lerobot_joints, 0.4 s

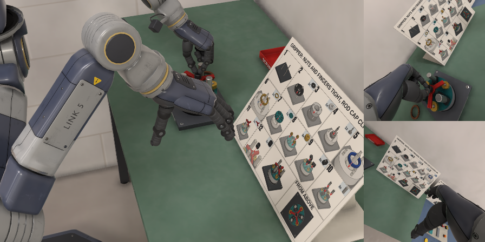R joints 90 71 -50 118 77 -98 15, 374 -380 327, 0 0 -100, 100 0 0, 96, tips 15 -12 123, 21 106 124, 4 106 125, -13 107 122, -28 104 102. L joints 36 90 -110 94 61 -39 45, 536 80 132, 1 -1 -100, -87 50 -1, 0, tips 15 -38 124, 17 -53 124, 6 -43 74, -10 -40 66, -22 -39 60. Torso joints 656. Base. Camera 199 -974 865, 20 74 -64, 96 -28 -2
{"right_j1.pos": 89.9, "right_j2.pos": 71.1, "right_j3.pos": -49.8, "right_j4.pos": 117.7, "right_j5.pos": 77.3, "right_j6.pos": -98.4, "right_j7.pos": 15.0, "right_grip.pos": 100, "right_thumb_x.pos": 15.0, "right_thumb_y.pos": -12.1, "right_thumb_z.pos": 123.1, "right_index_x.pos": 21.1, "right_index_y.pos": 105.7, "right_index_z.pos": 124.2, "right_middle_x.pos": 4.0, "right_middle_y.pos": 106.3, "right_middle_z.pos": 125.3, "right_ring_x.pos": -12.5, "right_ring_y.pos": 106.7, "right_ring_z.pos": 121.6, "right_little_x.pos": -28.1, "right_little_y.pos": 104.4, "right_little_z.pos": 102.2, "left_j1.pos": 36.0, "left_j2.pos": 89.6, "left_j3.pos": -110.4, "left_j4.pos": 93.6, "left_j5.pos": 61.0, "left_j6.pos": -38.6, "left_j7.pos": 45.0, "left_grip.pos": 0, "left_thumb_x.pos": 15.1, "left_thumb_y.pos": -37.9, "left_thumb_z.pos": 123.9, "left_index_x.pos": 16.7, "left_index_y.pos": -52.6, "left_index_z.pos": 123.7, "left_middle_x.pos": 6.3, "left_middle_y.pos": -43.2, "left_middle_z.pos": 74.1, "left_ring_x.pos": -10.0, "left_ring_y.pos": -40.1, "left_ring_z.pos": 66.2, "left_little_x.pos": -21.6, "left_little_y.pos": -39.3, "left_little_z.pos": 60.0, "t1.pos": 655.9, "forward.pos": 0.0, "left.pos": 0.0, "turn_left.pos": 0.0}

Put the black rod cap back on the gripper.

{"right_j1.pos": 90.0, "right_j2.pos": 71.2, "right_j3.pos": -49.5, "right_j4.pos": 117.8, "right_j5.pos": 77.6, "right_j6.pos": -98.6, "right_j7.pos": 15.1, "right_grip.pos": 100, "right_thumb_x.pos": 14.9, "right_thumb_y.pos": -12.0, "right_thumb_z.pos": 123.1, "right_index_x.pos": 21.1, "right_index_y.pos": 105.6, "right_index_z.pos": 124.3, "right_middle_x.pos": 3.9, "right_middle_y.pos": 106.3, "right_middle_z.pos": 125.3, "right_ring_x.pos": -12.6, "right_ring_y.pos": 106.7, "right_ring_z.pos": 121.6, "right_little_x.pos": -28.2, "right_little_y.pos": 104.3, "right_little_z.pos": 102.2, "left_j1.pos": 36.4, "left_j2.pos": 91.0, "left_j3.pos": -109.4, "left_j4.pos": 94.8, "left_j5.pos": 63.0, "left_j6.pos": -40.1, "left_j7.pos": 44.2, "left_grip.pos": 19, "left_thumb_x.pos": 15.2, "left_thumb_y.pos": -21.1, "left_thumb_z.pos": 124.4, "left_index_x.pos": 15.1, "left_index_y.pos": -72.7, "left_index_z.pos": 125.3, "left_middle_x.pos": 6.1, "left_middle_y.pos": -43.3, "left_middle_z.pos": 74.2, "left_ring_x.pos": -10.0, "left_ring_y.pos": -40.0, "left_ring_z.pos": 66.3, "left_little_x.pos": -21.4, "left_little_y.pos": -39.3, "left_little_z.pos": 60.1, "t1.pos": 655.2, "forward.pos": 0.0, "left.pos": -0.1, "turn_left.pos": 0.0}
